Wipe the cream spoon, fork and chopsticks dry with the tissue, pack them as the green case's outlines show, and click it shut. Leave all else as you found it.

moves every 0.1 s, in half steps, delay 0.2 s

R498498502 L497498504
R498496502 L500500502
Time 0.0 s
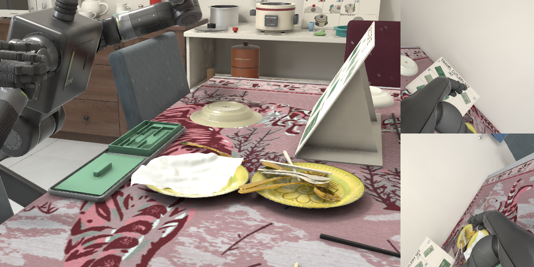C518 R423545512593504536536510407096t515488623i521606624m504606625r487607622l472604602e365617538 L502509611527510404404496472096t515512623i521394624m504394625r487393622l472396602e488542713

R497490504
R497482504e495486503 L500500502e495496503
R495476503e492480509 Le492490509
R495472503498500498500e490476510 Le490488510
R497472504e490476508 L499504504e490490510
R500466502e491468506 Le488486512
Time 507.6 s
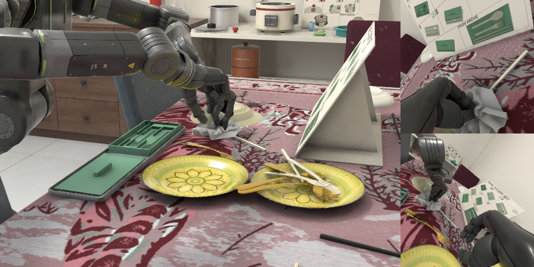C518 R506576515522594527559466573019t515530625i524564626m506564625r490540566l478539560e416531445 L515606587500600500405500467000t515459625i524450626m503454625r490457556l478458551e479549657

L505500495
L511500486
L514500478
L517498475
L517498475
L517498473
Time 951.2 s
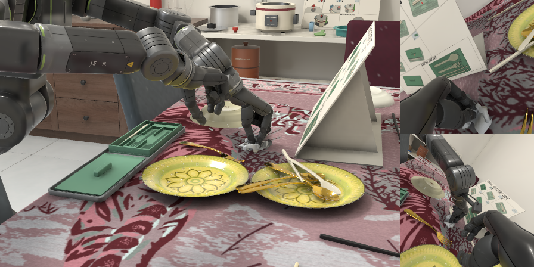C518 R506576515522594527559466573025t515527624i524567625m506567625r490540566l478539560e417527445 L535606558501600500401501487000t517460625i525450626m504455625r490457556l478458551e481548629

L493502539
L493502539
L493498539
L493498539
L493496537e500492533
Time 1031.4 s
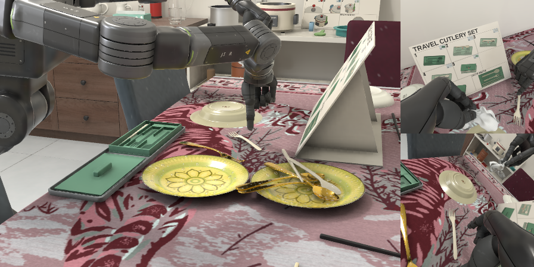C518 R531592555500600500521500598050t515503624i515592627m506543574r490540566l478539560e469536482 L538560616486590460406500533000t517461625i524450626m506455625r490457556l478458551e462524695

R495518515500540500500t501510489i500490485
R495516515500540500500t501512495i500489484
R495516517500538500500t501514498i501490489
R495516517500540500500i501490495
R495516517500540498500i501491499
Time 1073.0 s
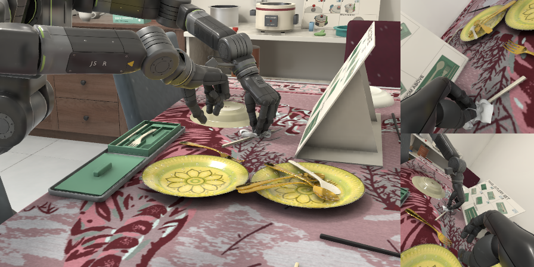C518 R506576515521594526559466573018t515530624i524563625m506563625r490541566l479539560e417529445 L539606578500600500434500575000t518460625i525449626m507454625r490457556l478458551e481538660

hold
L494500499
L487500492
L478500484e503494494
L473498481e503494492
L473498479e501496492
L473500479
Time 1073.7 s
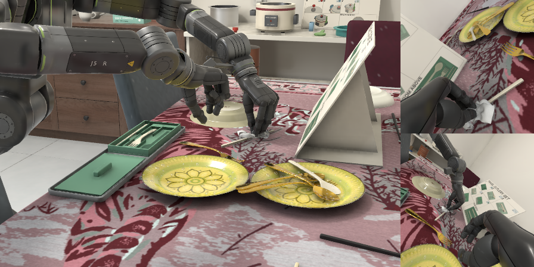C518 R506576515521594526559466573018t515530624i524563625m506563625r490541566l479539560e417529445 L536606575500600500434500575000t518460625i525449626m507454625r490457556l478458551e481537659

L473500479t498484494i497510496m498505497
L473498481t498483494i497511496m498506497
L473498481t498481493i496512496
L473498479t499479492i496513495m499507496
L475498479
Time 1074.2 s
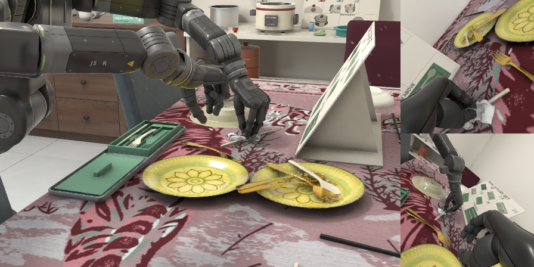C518 R506576515521594526559466573018t515530624i524563625m506563625r490541566l479539560e417528445 L530606570500600500434500575000t518460625i525449626m506455624r490457556l478458551e481537658

L475498481
L475498481t499485495i495508497m501503499
L475498481t498490497i495506498m502501500
L475498481
L475500481
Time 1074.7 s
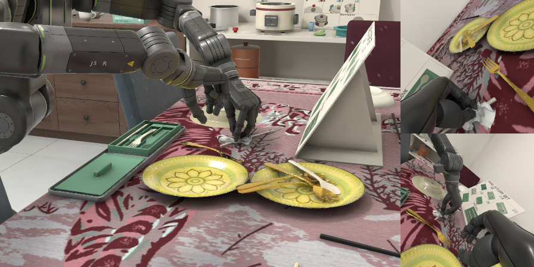C518 R506576515521594526559466573018t515530624i524563625m506563625r490541566l479539560e417528445 L524606565500600500434500575000t517459625i526450626m505456624r490457556l478458551e482538655

L475500481t498488495i497508497
L475500481
L475500481t498486495i497509497m499503498e504498487
L477498482t498484495i497509497m499504498
L475498481t499483494i496510496m499505497
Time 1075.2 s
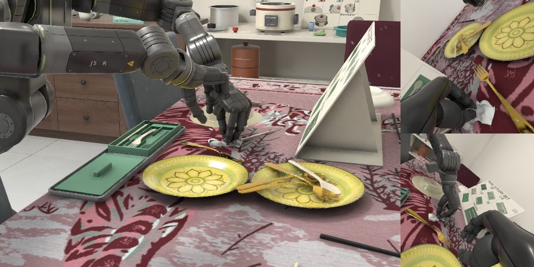C518 R506576515521594526559466573018t515530624i524563625m506563625r490541566l479539560e417528445 L517606559500600500434500575000t518460625i525449626m506455624r490457556l478458551e482539652

L475500481t499481493i496511496
L477498482t499483493i496511496
L484496489t498488496i498508497m501502499
L492494497t498489496
L503490505
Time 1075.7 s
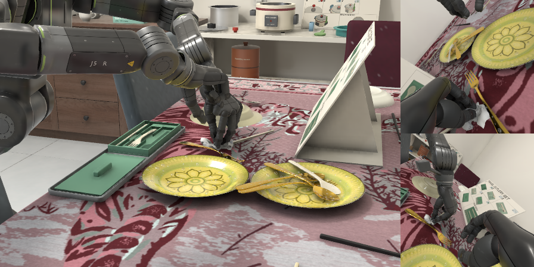C518 R506576515521594526559466573018t515530624i524563625m506563625r490541566l479539560e417529445 L512606554500600500434500575000t518460625i525449626m505456624r490457556l478458551e483540649

L512486512
L522488522
L527496529
L522504524
L517510517
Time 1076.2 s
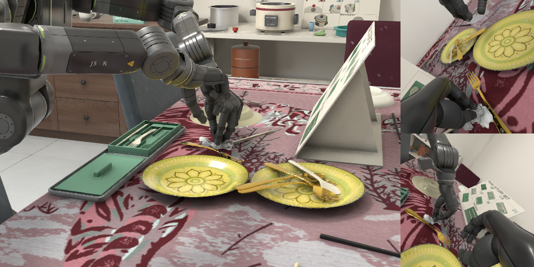C518 R506576515521594526559466573018t515530624i524563625m506563625r490541566l479539560e417529445 L515604557500600500434500575000t518461625i525450626m506456624r490457556l478458551e483539652

L516508515
L517504517
L520500522
L520500522t498486495i497507497
L520500522t498485495i496508497m499503498
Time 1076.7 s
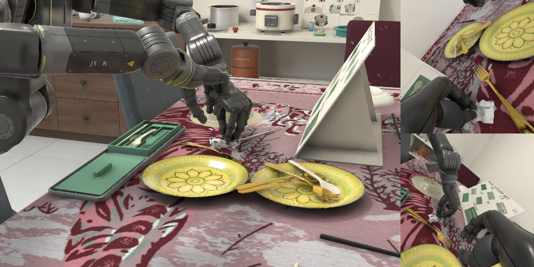C518 R505576515521594526559466573018t515530624i524563625m506563625r490541566l479539560e417529445 L520605561500600500434500575000t518461625i525450626m506456624r490457556l478458551e482539654

L522500522t498486495i497507497
L522500522t498484495i497508497e499492506
L522500522t498486496m500502499e499492506
L520500522t499484494m500503498e499496506
L520502522t499483494i496509497m500504498e499498506
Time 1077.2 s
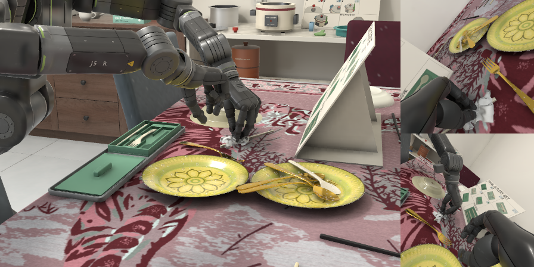C518 R506576515521594526559466573018t515530624i524563625m506563625r490541566l479539560e417528445 L526605567500600500434500575000t518461626i525450625m505456624r490457556l478458551e482537657

L522500522t499481493i496510496m500505497
L522500522t499480492
L522500522t499479491i496512495m499506496
L522500522
L522500522t499479492
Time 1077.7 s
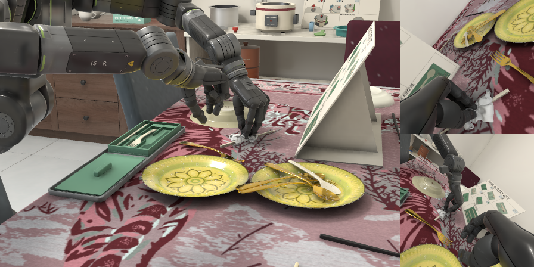C518 R506576515521594526559466573018t515530624i524563625m506563625r490541566l479539560e417528445 L532606572500600500434500575000t519460625i526449626m507455624r490457556l478458551e481537658

L520500522i494511496
L520500522
L520500522
L522502522
L522502522t499484493i494510496m502503498
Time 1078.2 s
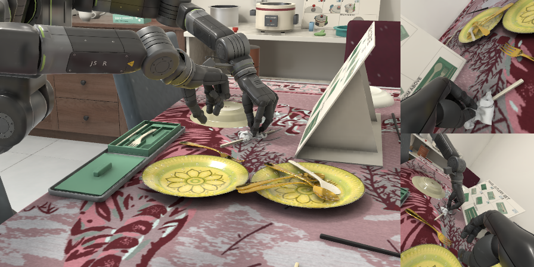C518 R506576515521594526559466573018t515530624i524563625m506563625r490541566l479539560e417528445 L538606577500600500434500575000t517458625i527450626m503457623r490457556l478458551e481537660

L522500524t500482493m502504498
L518502522i494511495m501505497
L512500514
hold
L500500502
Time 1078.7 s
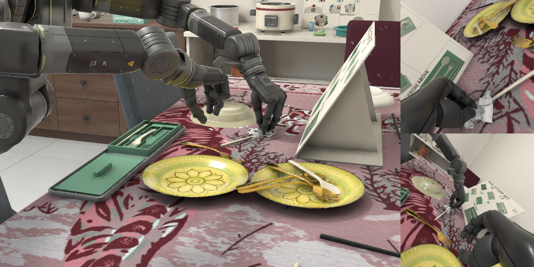C518 R506576515521594526559466573018t515530624i524563625m506563625r490541566l479539560e417528445 L544606582500600500434500575000t518457625i526448626m504455624r490457556l478458551e481538660

Lt499484493i495513495m502504498
Lt500483493i495514495m502505498
hold
hold
L504500509
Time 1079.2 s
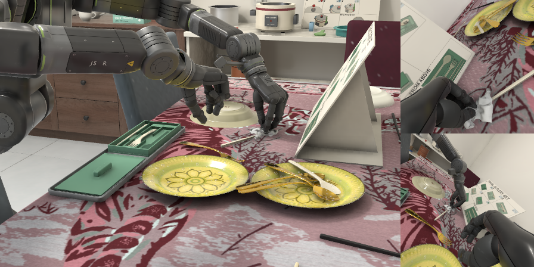C518 R506576515521594526559466573018t515530624i524563625m506563625r490541566l479539560e417528445 L544606583500600500434500575000t519457625i527448626m506455624r490457556l478458551e481538660

L512502514
L506502509
L494500499
L486500489
L479500482
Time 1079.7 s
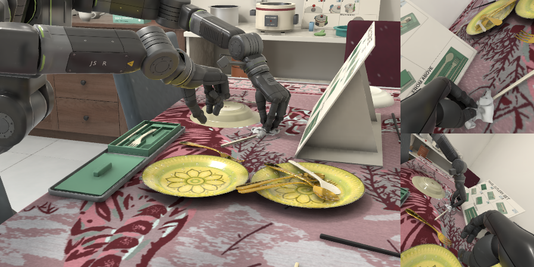C518 R505576515521594526559466573018t515530624i524563625m506563625r490541566l479539560e417528445 L546606584500600500434500575000t519458625i528448626m507455625r490457556l478458551e480539660

L473500479e503492496
L473500479e503492496
L473500479e503496496
L473500479e503498494
L473500479
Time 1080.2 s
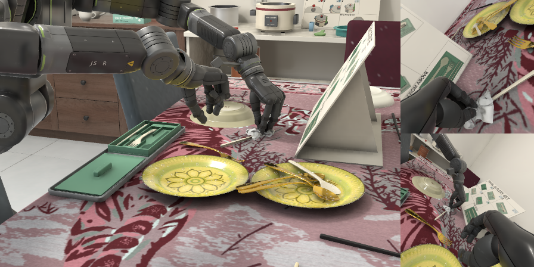C518 R506576515521594526559466573018t515530624i524563625m506563625r490541566l479539560e417528445 L541606580500600500434500575000t519458625i528448626m507455625r490457556l478458551e481537660

L474498477
L472498477
L473500479
L473500479
L473498479
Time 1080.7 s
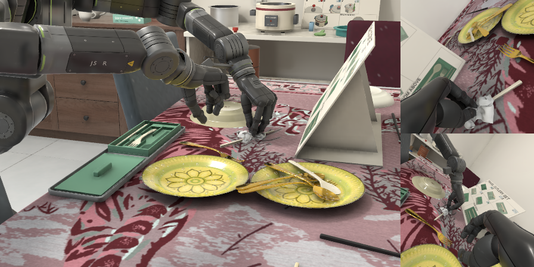C518 R506576515521594526559466573018t515530624i524563625m506563625r490541566l479539560e417528445 L535606574500600500434500575000t519458625i528448626m507455625r490457556l478458551e481537659

L472498477
L473498479
L473498479
L475498479
L475498479
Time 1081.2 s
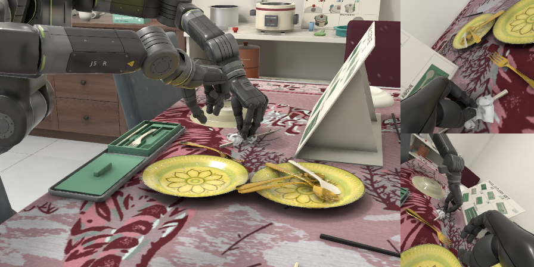C518 R506576515521594526559466573018t515530624i524563625m506563625r490541566l479539560e417528445 L529606569500600500434500575000t519458625i528448626m507455625r490457556l478458551e482537657

L475500481
L473500481
L475498481
L475500479e502498488
L477500482
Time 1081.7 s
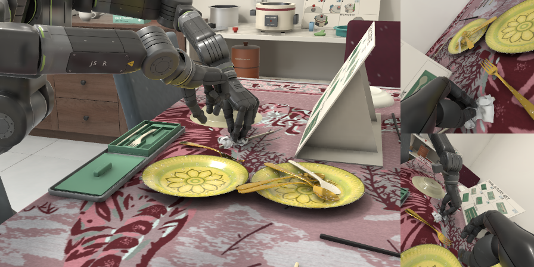C518 R506576515521594526559466573018t515530624i524563625m506563625r490541566l479539560e417528445 L522606564500600500434500575000t519458625i528448626m507455625r490457556l478458551e482538655

L475500481t498483493i494512495
L473500481t498482492i493512495
L473500481
L475500481
L475500481
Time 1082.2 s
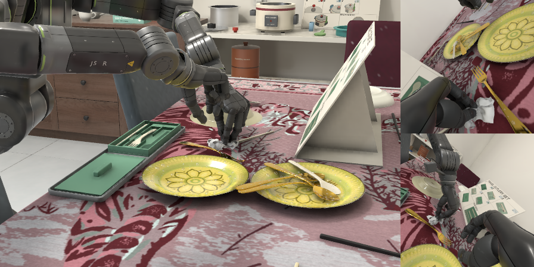C518 R506576515521594526559466573018t515530624i524563625m506563625r490541566l479539560e417528445 L516606558500600500434500575000t519458625i526449626m506456624r490457556l478458551e482539652

L477498482i496513495
L486494489
L494490497t498485495i497511496m499503498
L498478500t497490497i498509497m499501499
L498464502
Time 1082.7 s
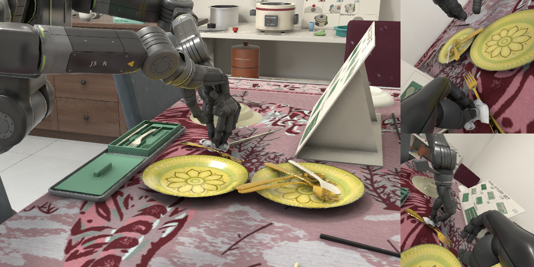C518 R506576515521594526559466573018t515530624i524563625m506563625r490541566l479539560e417528445 L511605554500600500434500575000t519459625i524448626m506456624r490457556l478458551e483540649

L498450502e506466503
L498436502i497509497
L500418502
L501406504
L507412516498498502500
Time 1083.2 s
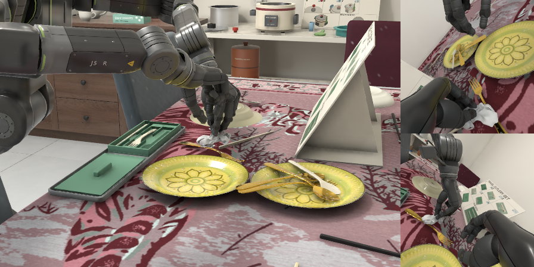C518 R506576515521594526559466573018t515530624i524563625m506563625r490541566l479539560e417528445 L511593554500600500434500575000t519459625i526448626m505456624r490457556l478458551e484531650

L514424533495494503500e496458532
L528450560491484506500t497489496e489476553
L540474580488478510500t497490497e482496568
L548488594486474512500t497489496e474508579
L550492596484474511500t497490497e470510576
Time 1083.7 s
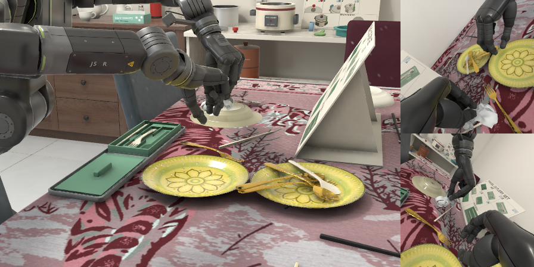C518 R506576515521594526559466573018t515530624i524563625m506563625r490541566l479539560e417528445 L516575562497600495428502570000t519459625i526448626m505456624r490457556l478458551e482523662

L552490597484472509500
L550492596486472510500
L550492596486474510500
L549494598484474509500
L549494598484472509500e469504547
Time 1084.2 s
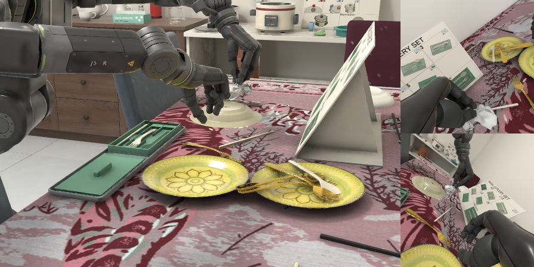C518 R506576515521594526559466573018t515530624i524563625m506563625r490541566l479539560e417528445 L529573586491598480414502550000t519459625i526448626m505456624r490457556l478458551e473526680

L545494591486474510500
L528492558491484506500
L508496522
L500498502
hold
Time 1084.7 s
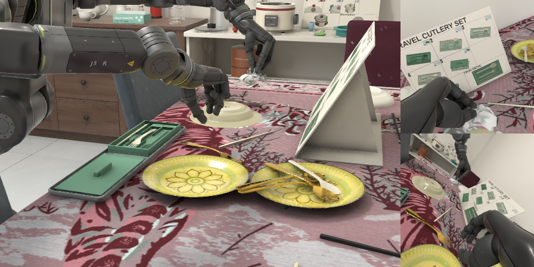C518 R506576515521594526559466573018t515530624i524563625m506563625r490541566l479539560e416529445 L540572606489594467405500533000t519459625i526448626m505456624r490457556l478458551e468527688

R498498502
hold
hold
hold
hold
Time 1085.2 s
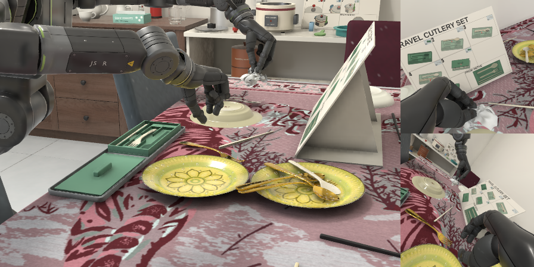C518 R505576515521594526559466573018t515530624i524563625m506563625r490541566l479539560e416529445 L540572606489594467405500533000t519459625i526448626m505456624r490457556l478458551e468527688

hold
hold
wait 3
Rt500496501i500505501m500498498
Rt499484503i498518503m499487488
Rt500469501i496531501m499480469
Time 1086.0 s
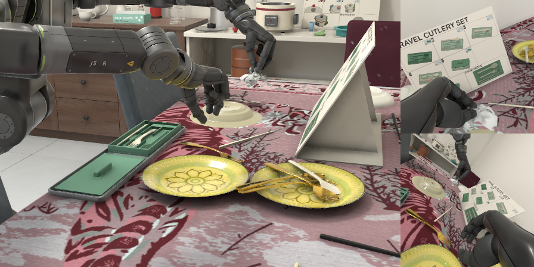C518 R505576515521594526559466573018t515530624i524564626m506563625r490541566l479539560e416529445 L540572606489594467405500533000t519459625i526448626m505456624r490457556l478458551e468527688

Rt500464498i493534497m500485461
Rt501472496i495525496m501494468
Ri495513497m501499483
Rm501498492
Rm500500494
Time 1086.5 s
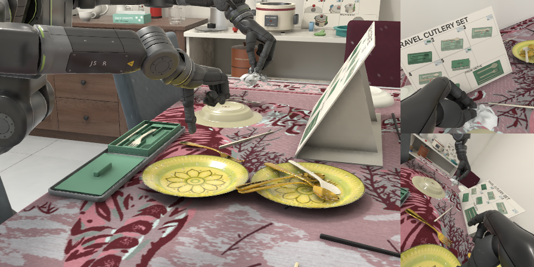C518 R505576515521594526559466573070t515490623i517605624m506544580r490541566l479539560e416529445 L540572606489594467405500533000t519459625i526448626m505456624r490457556l478458551e468527688

R499498504500502500500t500507501i500498500
R503500515499514504500t500513501i500494501 L497496504
R507502530497526506500t500515500i500490501e518494503 L497492508
R509502540497532506500t500513495i500491500 L498488510498500500500
R511502543497534506500t500512488 L498488510
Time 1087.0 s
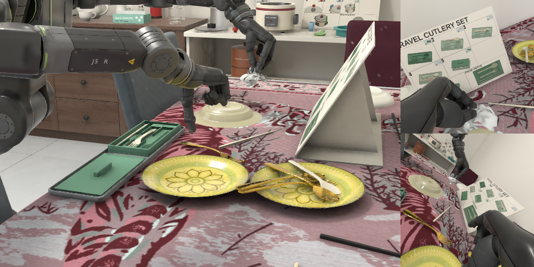C518 R506577518521595523567469568055t515500624i515596627m506544574r490541566l479539560e418528445 L539572606489594467405500533000t519459625i526448626m505456624r490457556l478458551e468527688

R511504543499536508500t501511484i500493491 L497490508498500502500
R513502543499538508500t501509487i500490485 L497490508
R515502541497538508500t501511493i501489483 L498490510
R515504543497538508500t500510497i501490489 L496488509498500500500
R515504543499540506500t501511499i501490496 L496488509
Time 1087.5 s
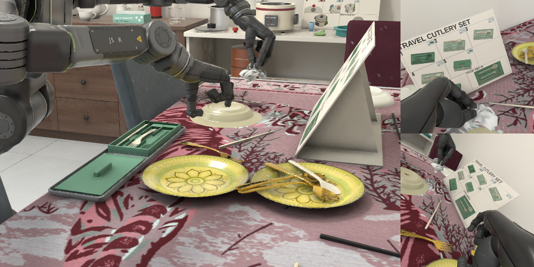C518 R510579528520597514587475544029t517517607i516580612m506544574r490541566l479539560e430532449 L539569608488593466405500533000t519459625i526448626m505456624r490457556l478458551e467527689

R515502543499540506500t501509499i501490499 L497488508498500502500
R515502543497540508500i501489500 L497488508498500502500
R513504543497538508500t500503500i501495500 L497490508
R513504543497538508500t499498501i500499500 L497490508498500500500
R513504543497538508500t499496500i500497499m500500499r500500499l500500499 L497488508
